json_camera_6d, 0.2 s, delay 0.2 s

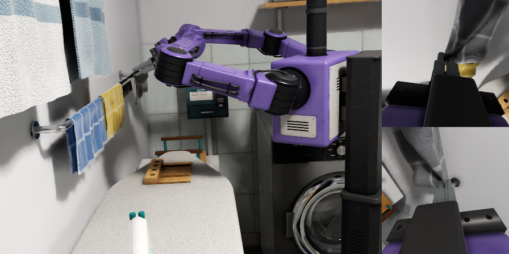R -175 -246 1742, -83 54 17, -56 -81 -17, 2. L -184 -194 1526, -90 41 14, 43 88 19, 8. Base. Camera 612, -7 -97 -23
{"right": {"position": [-0.175, -0.246, 1.742], "rotation": [-0.044, 0.235, -0.971, -0.562, -0.809, -0.170], "gripper": 0.002}, "left": {"position": [-0.184, -0.194, 1.526], "rotation": [0.048, -0.234, 0.971, 0.427, 0.883, 0.192], "gripper": 0.008}, "base": [0.000, 0.000, 0.000]}

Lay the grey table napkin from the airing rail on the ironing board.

{"right": {"position": [-0.132, -0.260, 1.725], "rotation": [-0.092, 0.233, -0.968, -0.674, -0.730, -0.112], "gripper": 0.000}, "left": {"position": [-0.153, -0.209, 1.510], "rotation": [0.092, -0.235, 0.968, 0.631, 0.766, 0.126], "gripper": 0.007}, "base": [0.000, 0.000, 0.000]}
